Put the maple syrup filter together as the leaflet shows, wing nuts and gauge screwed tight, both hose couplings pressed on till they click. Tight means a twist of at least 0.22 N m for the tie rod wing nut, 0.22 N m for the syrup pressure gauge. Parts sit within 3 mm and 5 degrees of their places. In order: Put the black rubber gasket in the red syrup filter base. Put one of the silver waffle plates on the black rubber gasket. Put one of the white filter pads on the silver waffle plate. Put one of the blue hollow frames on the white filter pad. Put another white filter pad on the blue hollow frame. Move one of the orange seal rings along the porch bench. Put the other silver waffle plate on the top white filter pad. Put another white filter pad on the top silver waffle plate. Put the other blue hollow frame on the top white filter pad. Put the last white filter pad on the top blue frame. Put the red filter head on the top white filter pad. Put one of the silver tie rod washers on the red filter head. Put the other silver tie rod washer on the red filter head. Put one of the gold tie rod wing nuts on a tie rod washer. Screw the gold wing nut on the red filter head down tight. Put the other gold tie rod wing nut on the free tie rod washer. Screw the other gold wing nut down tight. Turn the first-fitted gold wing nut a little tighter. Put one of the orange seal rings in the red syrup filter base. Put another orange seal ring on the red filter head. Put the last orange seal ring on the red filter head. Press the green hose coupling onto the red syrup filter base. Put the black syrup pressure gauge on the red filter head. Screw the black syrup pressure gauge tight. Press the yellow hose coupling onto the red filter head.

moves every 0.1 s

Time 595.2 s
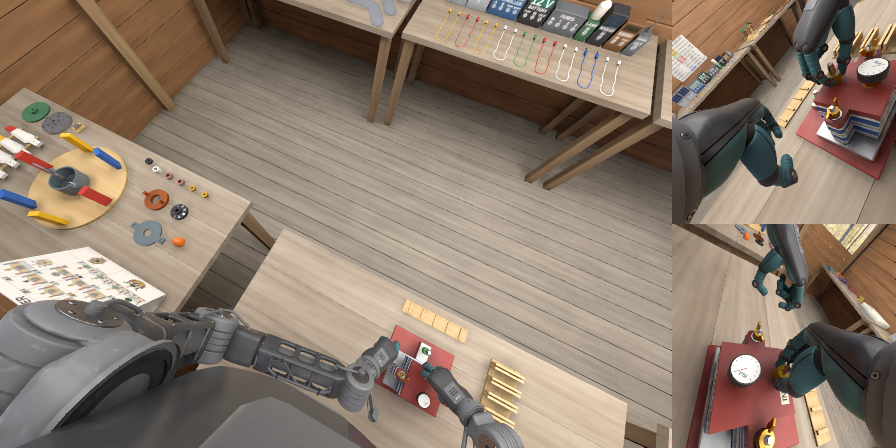C571 R570713197500600500447500585013t514532624i524561625m506560625r490543556e612585147 L533711216500600500415500447018t517476607i517430608m506457574r490460566e427647235

R500502499
R500500499
R499499499
R499498499
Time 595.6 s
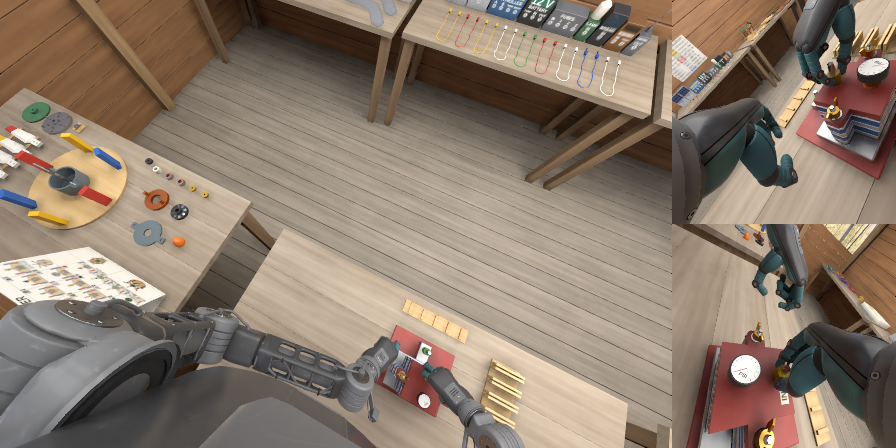C571 R578712202500600500445500584013t514532624i524561625m506561625r490543556e620584152 L540710220500600500416500446018t517476607i517430608m506457574r490460566e434646238

hold
R499498500
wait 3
Rt503516495i498491497m500492497
R499499499t500501500i500499500m500499500
Rt500498500i500502500m500502500
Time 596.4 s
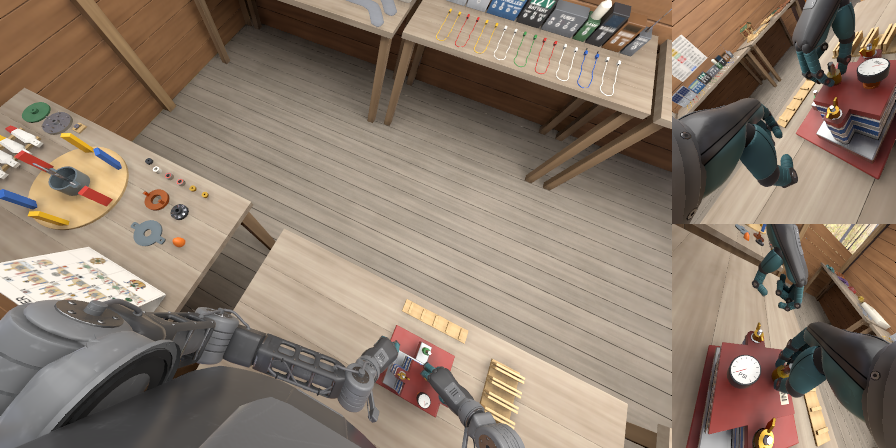C571 R578711202500600500445500584016t514530625i524562626m506561626r490543556e620584152 L540710220500600500416500446018t517476607i517430608m506457574r490460566e434646238

Rt500496500i500504500m500504500
R500500499t501491499i500510499m500511499r500499503
Rt501488500i500512500m500514499r500498506
Rt501492500i500508500r500497507
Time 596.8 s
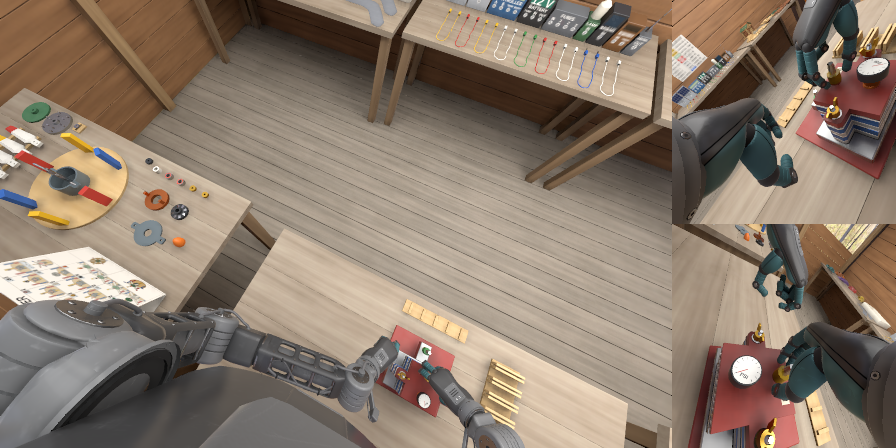C571 R578711201500600500445500584037t515521624i524573625m506573625r490541560e620584152 L540710220500600500416500446018t517476607i517430608m506457574r490460566e434646238

R501499501t500497500m501504500r500499506
R500494500m501499500r500500504
R500488500r500500503
R500482500
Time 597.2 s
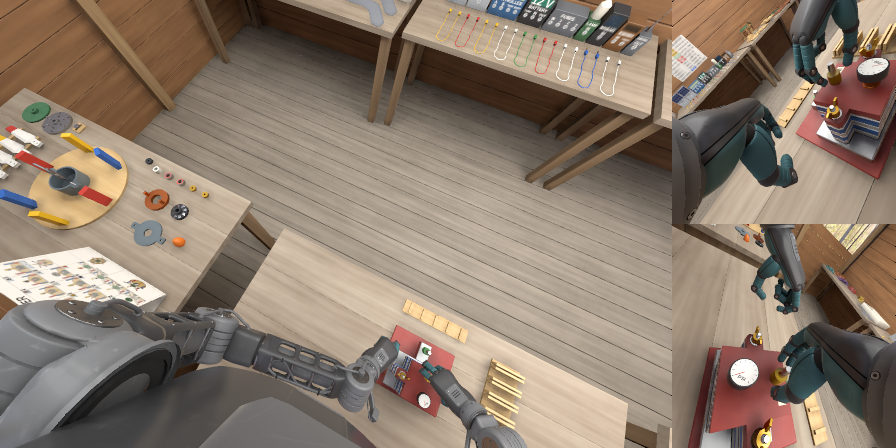C571 R578709201500600500445500584040t515519624i524574625m507575625r490540565e621582152 L540710220500600500416500446018t517476607i517430608m506457574r490460566e434646238

R500479500m500499500
R500479500
R500483500
R500489501
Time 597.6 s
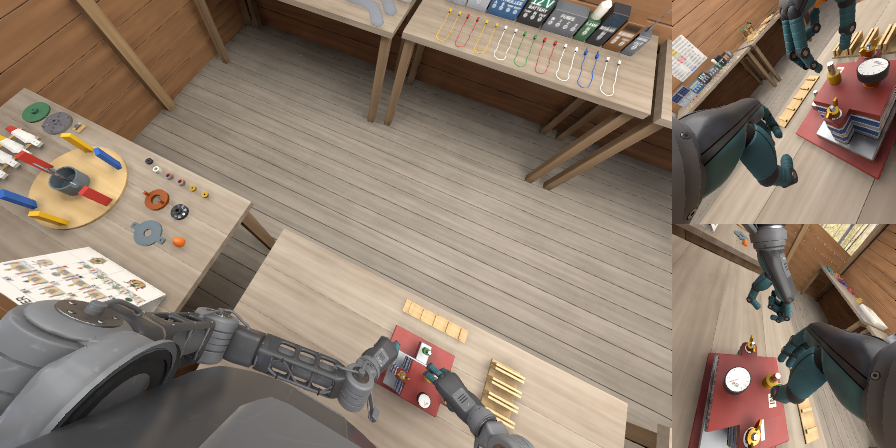C571 R578700201500600500445500584039t515519624i524574625m507574625r490540566e622574151 L540710220500600500416500446018t517476607i517430608m506457574r490460566e434646238

R499495501
R500498500
hold
hold
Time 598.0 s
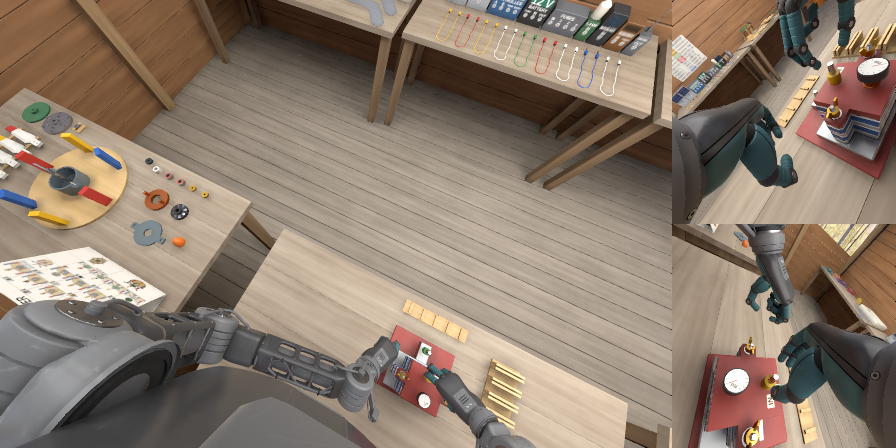C571 R578699201500600500445500584039t515519624i524574625m507574625r490540566e622573151 L540710220500600500416500446018t517476607i517430608m506457574r490460566e434646238

hold
R499488500t500494500i500506500m500506500 L497487502t499505500i499494500
R500474500t500489500i500511500m500511500 L491476504t498512507i498486508
R501463500 L478475510t497513509
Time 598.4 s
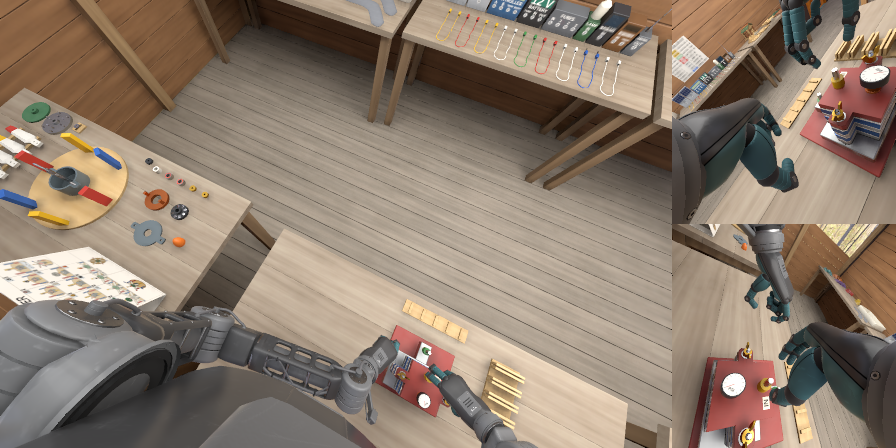C571 R578692201500600500445500584054t515512624i524581626m507581625r490540566e622568150 L538704221500600500416500446030t516484610i516420613m506457574r490460566e432646239

R500460500 L466482516t498509507i499492507
R499465500 L466488517t498504503e467494516
R499475500 L476492512t499502501e476495514
R500486500 L487496506t500501501
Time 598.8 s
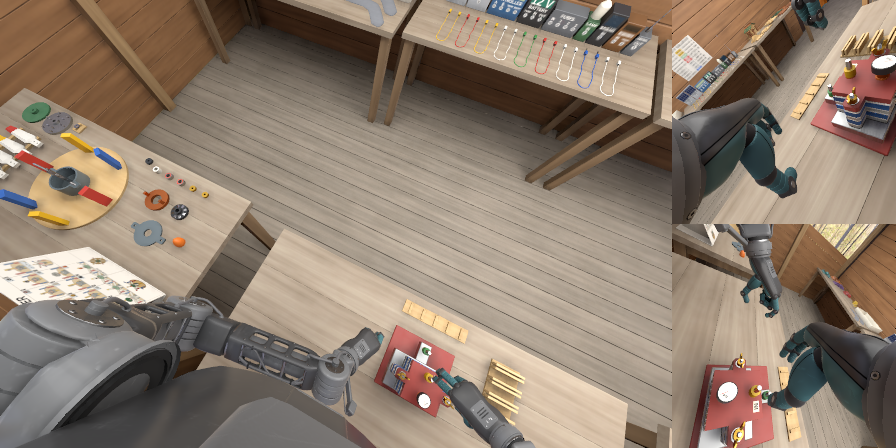C571 R578679201500600500445501584061t515509624i524585625m507584625r490540566e621553150 L525699227500600500416500446039t514491616i515416617m506457574r490460566e419644244

R499494500 L493498503
R500498500 Lt501500500
hold
hold
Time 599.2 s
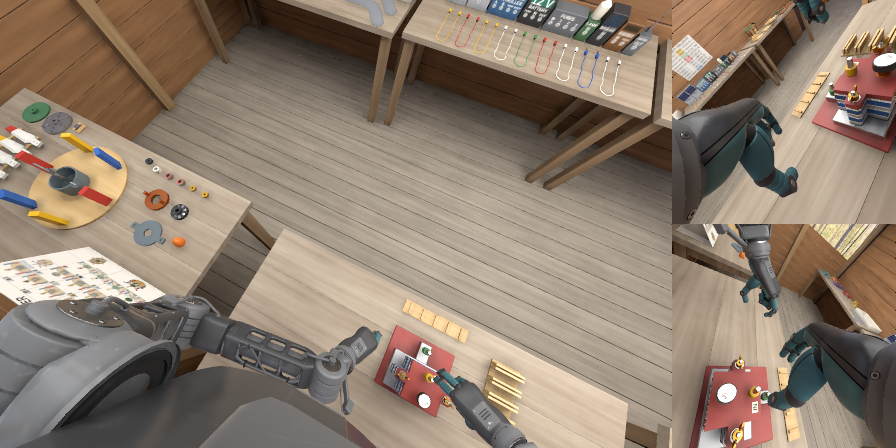C571 R578678201500600500445500584061t515509624i524585625m507584625r490540566e620551150 L524699227500600500416500446039t515491616i515416617m506457574r490460566e417644245

hold
hold
hold
hold
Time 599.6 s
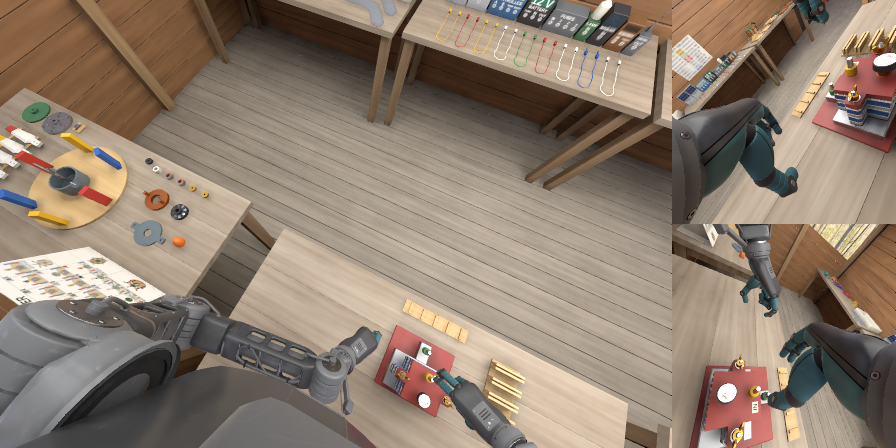C571 R578678201500600500445500584061t515509624i524585625m507584625r490540566e620551150 L524699227500600500416500446039t515491616i515416617m506457574r490460566e417644245

hold
hold
